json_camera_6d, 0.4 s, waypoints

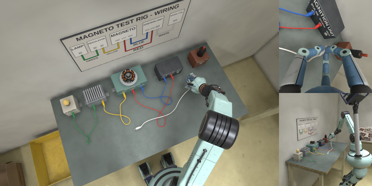R 297 -83 1146, -27 -39 88, 67 -73 -11, 6, tips 0 -13 147, 7 4 144, -10 7 146. Base. Camera 2003, 1 -32 -95
{"arm": {"position": [0.297, -0.083, 1.146], "rotation": [-0.687, -0.562, -0.461, 0.673, -0.731, -0.113], "gripper": 0.006, "thumb": [0.000, -0.013, 0.147], "index": [0.007, 0.004, 0.144], "middle": [-0.010, 0.007, 0.146]}, "base": [0.000, 0.000, 0.000]}

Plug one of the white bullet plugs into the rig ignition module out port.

{"arm": {"position": [0.282, -0.127, 1.162], "rotation": [-0.690, -0.558, -0.462, 0.672, -0.731, -0.120], "gripper": 0.000, "thumb": [0.000, -0.009, 0.145], "index": [0.006, 0.004, 0.144], "middle": [-0.006, 0.003, 0.144]}, "base": [0.000, 0.000, 0.000]}
